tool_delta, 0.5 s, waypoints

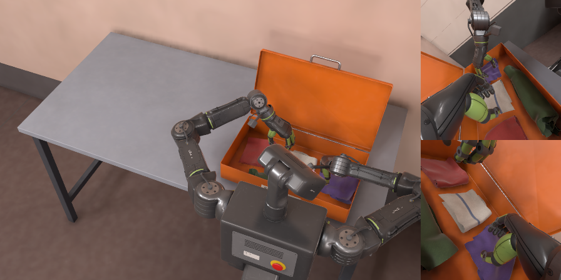R 414 1500 1162, 2 100 2, 3 -2 100, 46, tips 15 16 124, 21 77 125, 4 77 125, -12 78 122, -27 80 109. L 236 1412 1239, 0 100 -6, -92 3 39, 32, tips 15 -23 125, 21 -70 125, 4 -70 125, -13 -71 121, -28 -73 109. Base. Camera 1562, -2 74 67, 100 2 0

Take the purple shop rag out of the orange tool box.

R501502513501500535500t500500500i500499500m500500501r500499500l500500500 L500500500500500500501t500500500i500500500m500500500r500500500l500500500 B500500500
